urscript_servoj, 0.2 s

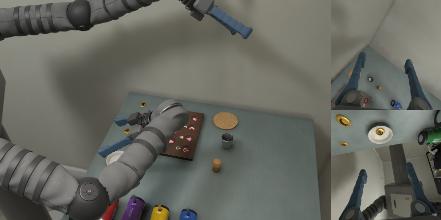R joints 64 37 -72 84 -101 127 -144, 408 -117 934, -71 43 -56, -52 -85 0, 124. L joints 86 -6 -42 43 62 -72 57, 840 -87 1219, 72 -43 -54, -20 -88 43, 124. Camera 397 -875 1724, 18 71 -68, 96 -28 -3
servoj([1.1122, 0.6376, -1.2518, 1.4623, -1.7631, 2.2205, -2.5127]) # right
rq_move(0) # right
servoj([1.5093, -0.1028, -0.7283, 0.7546, 1.0877, -1.2523, 0.9875]) # left
rq_move(0) # left

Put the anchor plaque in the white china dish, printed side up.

halt
